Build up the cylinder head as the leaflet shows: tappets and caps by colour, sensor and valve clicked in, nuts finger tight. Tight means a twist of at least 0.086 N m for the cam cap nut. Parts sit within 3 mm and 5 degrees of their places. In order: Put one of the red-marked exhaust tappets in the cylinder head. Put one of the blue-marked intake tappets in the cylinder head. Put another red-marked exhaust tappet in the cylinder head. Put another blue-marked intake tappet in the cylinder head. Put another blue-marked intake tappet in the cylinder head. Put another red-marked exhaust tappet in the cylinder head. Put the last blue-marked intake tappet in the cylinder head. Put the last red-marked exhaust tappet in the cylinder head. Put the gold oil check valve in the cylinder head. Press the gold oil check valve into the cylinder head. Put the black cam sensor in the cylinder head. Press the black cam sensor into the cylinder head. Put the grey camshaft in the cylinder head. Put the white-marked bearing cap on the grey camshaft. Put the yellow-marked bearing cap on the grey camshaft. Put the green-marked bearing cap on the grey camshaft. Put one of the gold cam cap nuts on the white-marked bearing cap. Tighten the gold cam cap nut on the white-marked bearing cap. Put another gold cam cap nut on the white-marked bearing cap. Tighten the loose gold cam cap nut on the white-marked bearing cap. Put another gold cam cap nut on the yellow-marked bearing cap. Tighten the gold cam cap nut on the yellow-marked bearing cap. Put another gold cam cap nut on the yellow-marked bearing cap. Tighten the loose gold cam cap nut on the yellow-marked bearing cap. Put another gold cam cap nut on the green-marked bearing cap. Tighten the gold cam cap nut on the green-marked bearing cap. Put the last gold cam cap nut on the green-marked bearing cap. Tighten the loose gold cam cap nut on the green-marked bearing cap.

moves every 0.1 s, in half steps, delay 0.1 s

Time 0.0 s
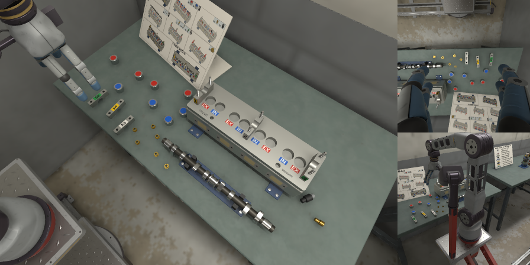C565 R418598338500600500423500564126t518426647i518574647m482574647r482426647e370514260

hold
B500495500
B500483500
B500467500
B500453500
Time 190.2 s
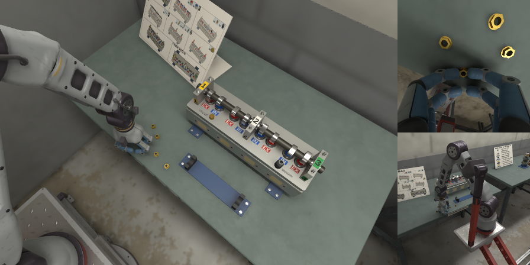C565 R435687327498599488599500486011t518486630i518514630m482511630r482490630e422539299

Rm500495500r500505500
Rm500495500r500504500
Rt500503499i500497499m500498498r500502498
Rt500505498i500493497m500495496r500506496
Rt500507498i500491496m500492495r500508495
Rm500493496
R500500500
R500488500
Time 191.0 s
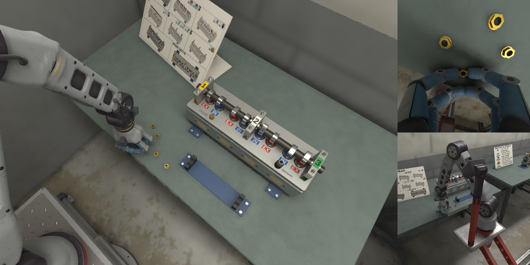C565 R435687327498599489599500486011t518486630i518514630m482506630r482494630e422539299

R500470500i500490495
R500448500
R500436500t500505497i500491496m500494497r500506497
R503438500500498500500t500503498i500494497m500497498r500503498
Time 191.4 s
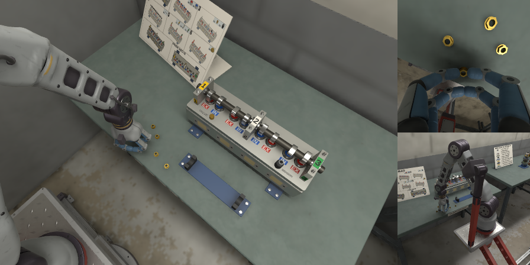C565 R435681327498599488599500486011t518487631i518514631m482506630r482494630e421535295

R507448501500492500500i500495498m500498499
R521456500498476499500r500503499
R538460501498456499500
R558464502499436502500
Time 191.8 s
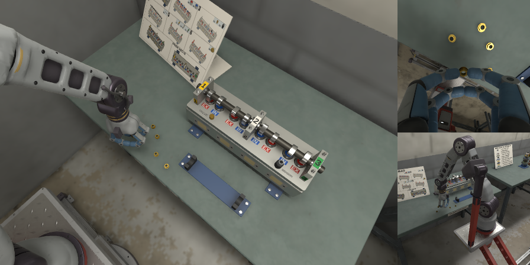C565 R437670327500599488600500494011t518487631i518514631m482507630r482494630e418529286

R570462501499420502500i500494497m500497498r500503498
R578460500500412500500m500496498r500504498
R581460500501408498500t500504497i500493496m500495497r500505497
R585462501500404497500i500492496m500494497r500506497
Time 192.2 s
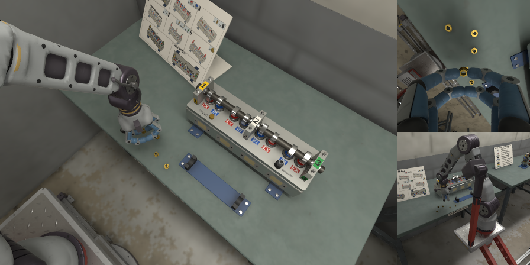C565 R451662328505599489589501546011t518487631i518514631m482507630r482494630e421527281

R584464500498404499500t500505497i500491495m500493496r500506496
R585466501498404499500t500506497i500490495r500507496
R584466500500404500500
R582466501500406500500
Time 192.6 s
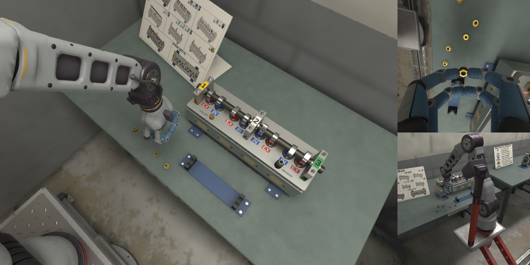C565 R469654328511599495538500592011t518487631i518513631m482506630r482495630e425526276

R581468500501408498500
R581470500500408497500
R581470500500408497500
R581470500498408499500
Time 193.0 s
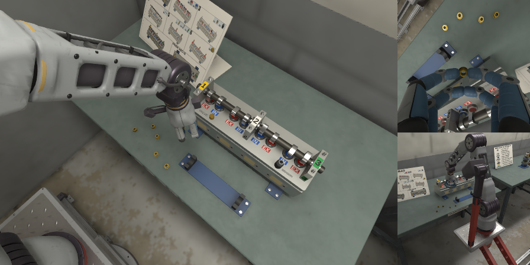C565 R486647328511599503472500596011t518486631i518513631m482506630r482495630e430526272

R581470500500408500500
R582472501500406500500
R585472501500406500500
R585474501500406500500
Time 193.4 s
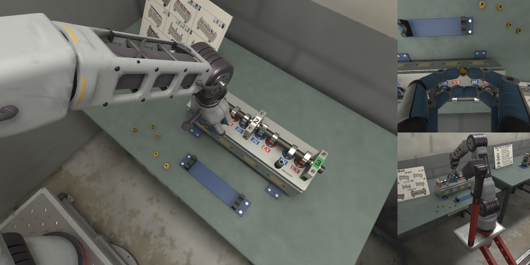C565 R503640329506599510418500557011t518486631i518513631m482506630r482495630e439529271

R582476501501408498500
R572480501501416498500
R562486500500428497500
R547498500500446497500
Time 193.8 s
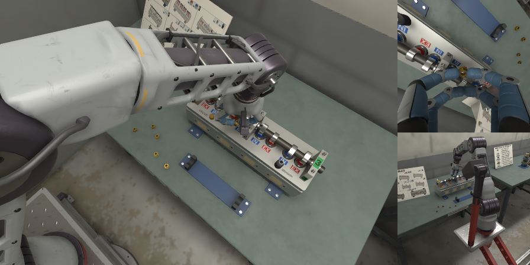C565 R520635330499599512400499496011t518486631i518513631m482506630r482495630e450536272

R531512500500466500500
R517520501500482500500
R507526501t500505497i500492496m500495497r500505497
R500518500t500503498i500495497m500497498r500503498
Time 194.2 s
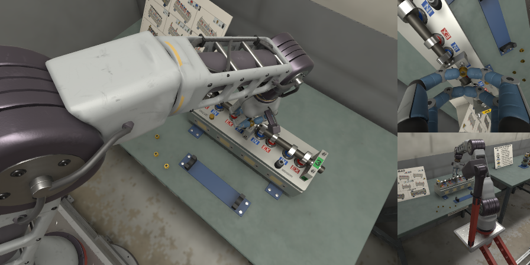C565 R527637330496599511405500468011t518486631i518513631m482506630r482495630e457541274

Rm500497499r500502499
hold
hold
R502506501
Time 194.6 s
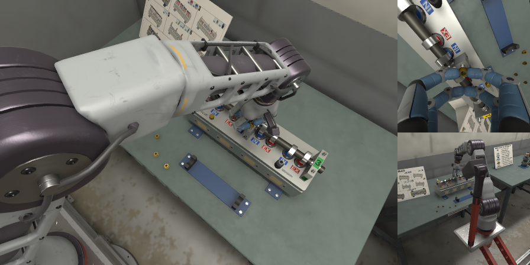C565 R527639330496599511406500467011t518486631i518513631m482506630r482494630e457542275

R502510501
R502510501
R500506500
R500506500
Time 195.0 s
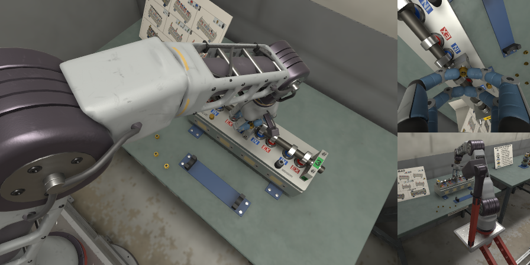C565 R528641330496599511406500467011t518486631i518513631m482506630r482494630e458542275

R500506500
R500506500
R500508500
R500506500
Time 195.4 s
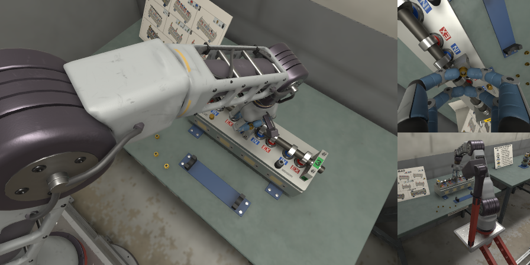C565 R528642330496599511406500467011t518486631i518513631m482506630r482494630e458543275

R500504500
Rm500496498r500504498
Ri500495498m500497498
Rt500504498i500494498m500496498
Ri500493497m500495497r500505497
R500504500500506500500t500507496i500490495m500492495r500509495
R507504501500546500500t500514491i500480487m500483487r500518487
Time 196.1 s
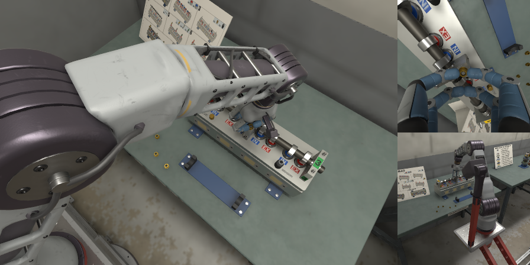C565 R528643330496599511406500467011t518486631i518513630m482506630r482494630e458543275

R513502500502590501500t500521485i500471477m500473477r500527476
R517502499502612501500t500523482i500467472m500471472r500529472
R518504494500616500500t500524482i500466472m500470473r500529473
R515504492500618500500t500524481i500466471
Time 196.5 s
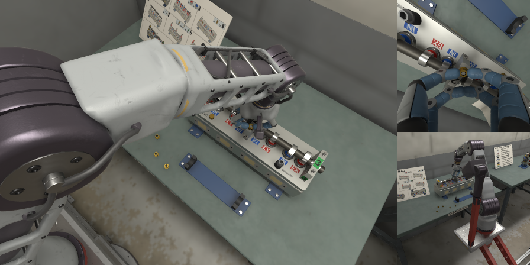C565 R530643330502599512402500519011t518487631i518514631m482505629r482495629e458542275

R513504490500618500500
R512504486500618500500r500530472
R508504484500618500500
R504504483500616500500
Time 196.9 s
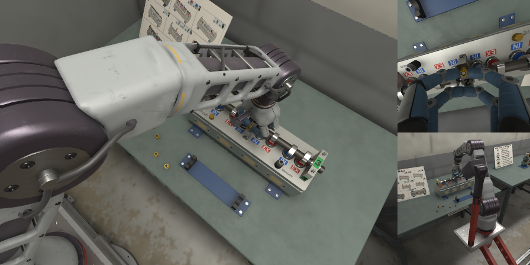C565 R533643328510599506449500586010t518488631i518514631m482505629r482495629e457542276

R500504482500616500500
R497504482500618500500
R493504484500618500500
R489504485500616500500
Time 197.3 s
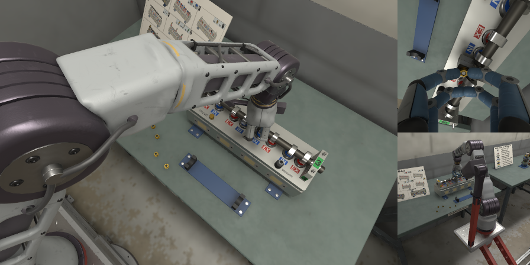C565 R534643324511599496531500595010t518488631i518514631m482505629r482495629e457542277

R487504487500616500500
R485504490500618500500
R484504494500618500500
R483504496500618500500
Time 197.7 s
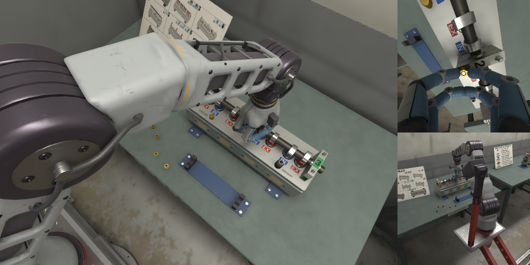C565 R531643321505599489592500540010t518488631i518514631m482505629r482495629e458543278

R482504500500616500500
R483504504499616502500
R485504508499618502500
R487504510499618502500
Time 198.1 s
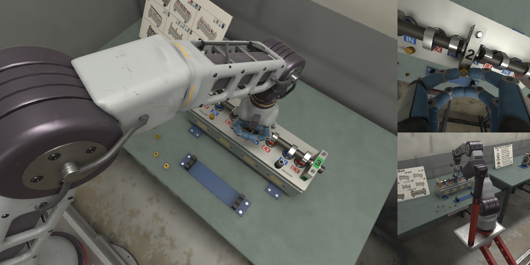C565 R527643321495599490591500458010t518487631i518514631m482505629r482495629e459545278

R490504512500616500500
R493504515500616500500
R496504515502618501500
R500504516502618501500
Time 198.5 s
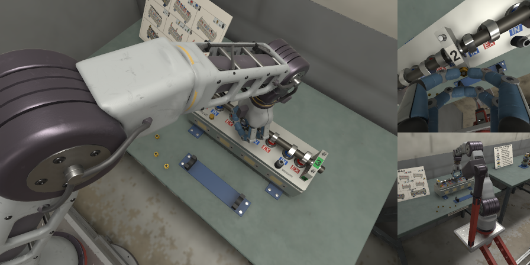C565 R525643324489599497529500404010t518487631i518514631m482505629r482495629e460545277

R503504515500618503500
R506504515499618502500
R508504512499610502500t500519486i500472479m500476481r500524480
R506504508502570501500t500507496i500489495m500490495r500510495
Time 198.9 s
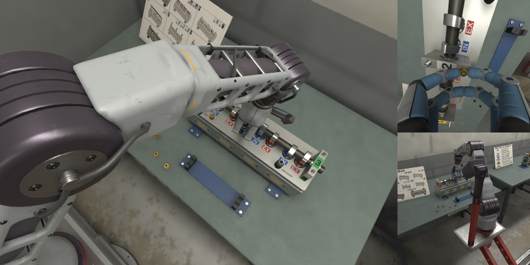C565 R525643328490599506447500415010t518487631i518514631m482505629r482495629e459544276

R503504503502528501500t500499500i500499500m500499500r500501500
R500504500i500501500m500501500r500499500
Rt500499500
Rt500499500i500502500m500500499r500500499
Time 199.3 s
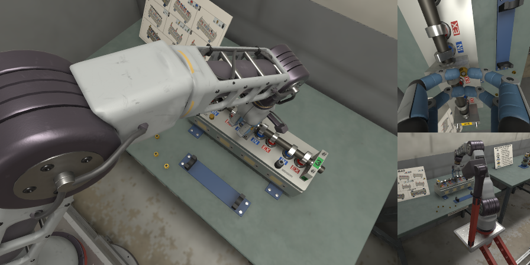C565 R526643329492599509424500435011t518486631i518514631m482507630r482494631e459543276

Rt500496500i500504500m500502499r500498499
Rt500494500i500506500m500508500r500492500
Rt500493499i500508499m500511500r500488500
Rt500497500i500505500m500510501
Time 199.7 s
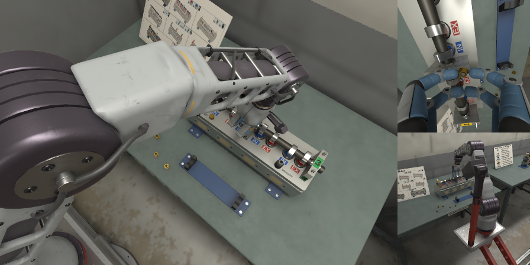C565 R526643329492599509424500435019t518482631i518518631m482510630r482491630e459543276

Ri500502500
Rt500501500i500499500
Rt500501500i500497500
Rt500501500
